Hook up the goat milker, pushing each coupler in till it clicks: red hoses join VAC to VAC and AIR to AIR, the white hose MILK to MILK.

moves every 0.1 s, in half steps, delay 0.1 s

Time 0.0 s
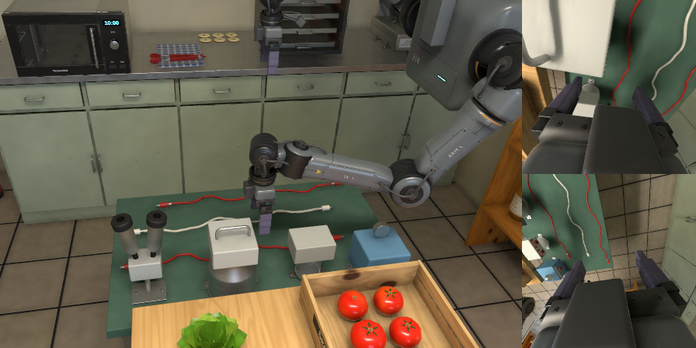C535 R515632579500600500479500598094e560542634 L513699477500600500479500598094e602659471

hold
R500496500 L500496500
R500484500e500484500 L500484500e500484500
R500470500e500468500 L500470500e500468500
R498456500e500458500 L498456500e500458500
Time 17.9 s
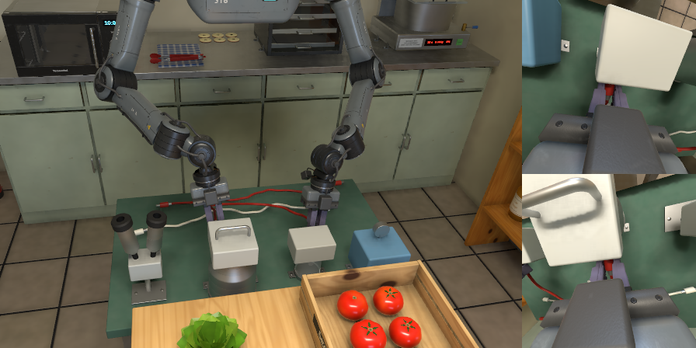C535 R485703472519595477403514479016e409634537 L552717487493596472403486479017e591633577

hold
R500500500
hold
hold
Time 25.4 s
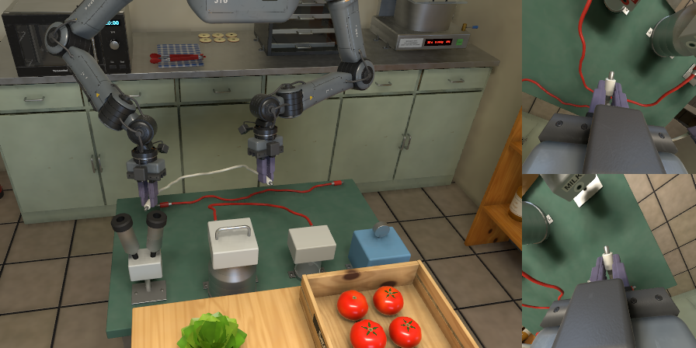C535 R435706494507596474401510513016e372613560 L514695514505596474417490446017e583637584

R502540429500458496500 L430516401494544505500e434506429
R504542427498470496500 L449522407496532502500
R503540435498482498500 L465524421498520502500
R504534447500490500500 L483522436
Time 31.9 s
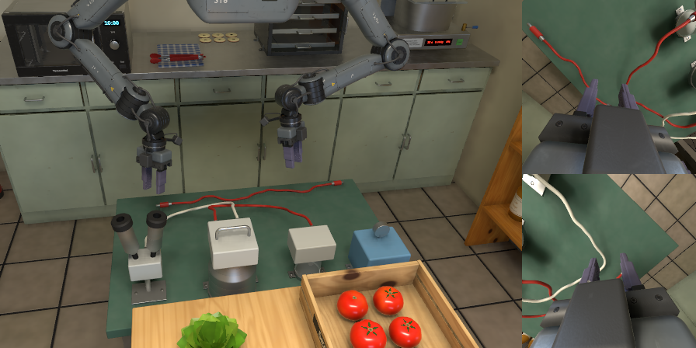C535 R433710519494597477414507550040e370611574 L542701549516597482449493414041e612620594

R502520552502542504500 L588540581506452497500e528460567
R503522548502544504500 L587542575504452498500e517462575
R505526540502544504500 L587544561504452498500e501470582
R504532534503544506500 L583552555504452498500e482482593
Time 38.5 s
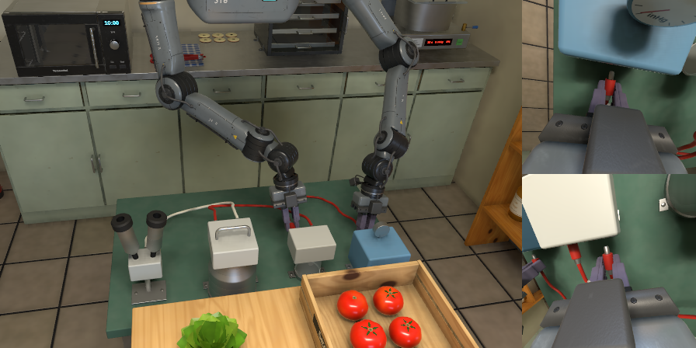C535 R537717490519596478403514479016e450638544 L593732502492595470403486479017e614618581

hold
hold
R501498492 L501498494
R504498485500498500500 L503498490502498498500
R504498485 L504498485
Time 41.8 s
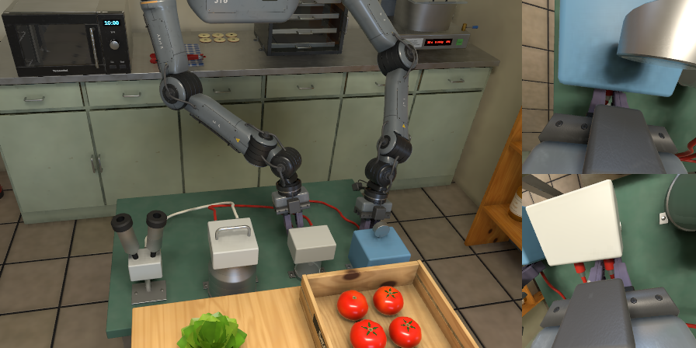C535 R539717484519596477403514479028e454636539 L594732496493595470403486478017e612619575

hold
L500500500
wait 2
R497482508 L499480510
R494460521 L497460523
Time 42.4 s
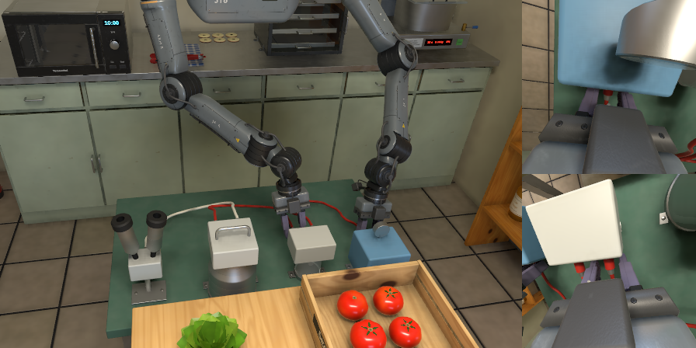C535 R538717484519596478403514479036e454636539 L594732496493595471403487478037e612619575

R490440537 L498440538
R483426548 L495424549
R475416559 L497414563e559436556
R471412566 L498412573
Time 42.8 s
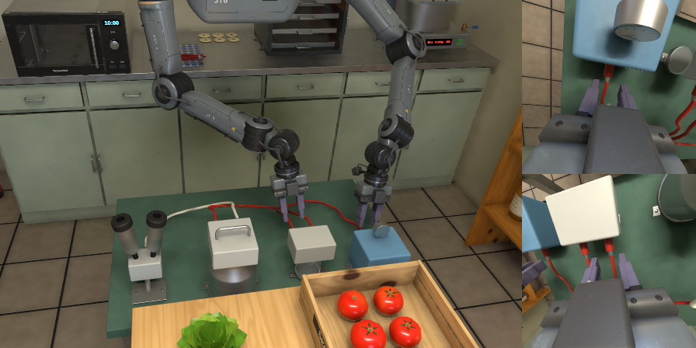C535 R537707489519596477403514479036e446639545 L593722502494595471403487478037e620612585

R473424561 L502426570
R476442551 L502442556
R480462534 L502460538
R486476522 L501476526
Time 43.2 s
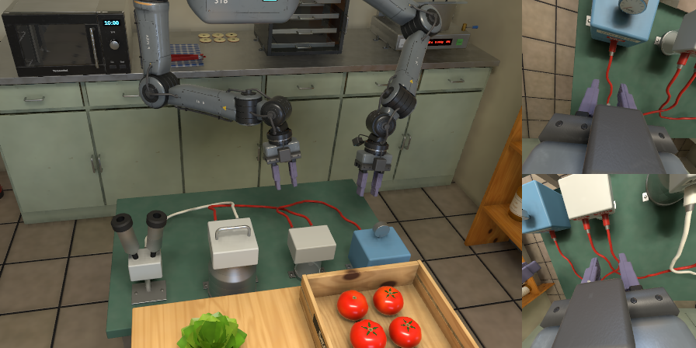C535 R530688504519596477403514479036e436641550 L593703518494595470403487478037e630597595

R493488513 L500488514
R498496504
hold
hold
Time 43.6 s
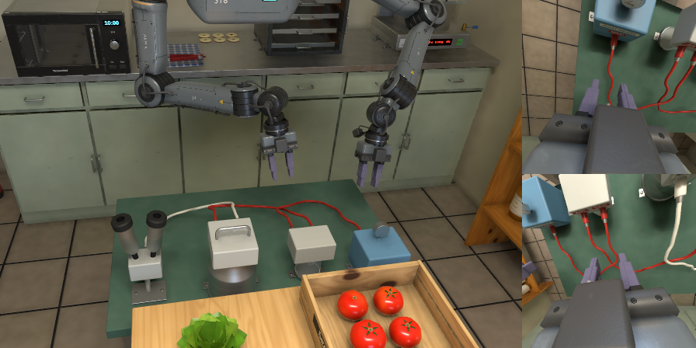C535 R528685507519596477403514479036e433641551 L593699521493595471403487478037e632593597

hold
hold
hold
hold
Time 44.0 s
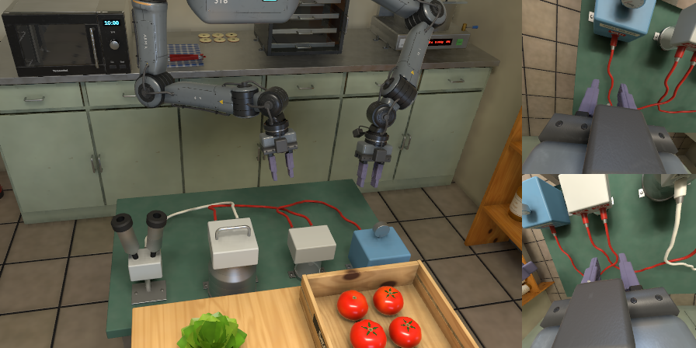C535 R528685507518596477403514479036e433641551 L593699521493595471403487478037e632593597

hold
hold
hold
hold
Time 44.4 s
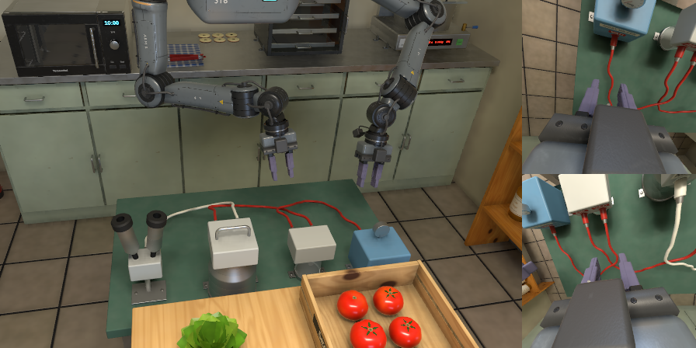C535 R528685507518596477403514479036e433641551 L593699521493595471403487478037e632593597

done
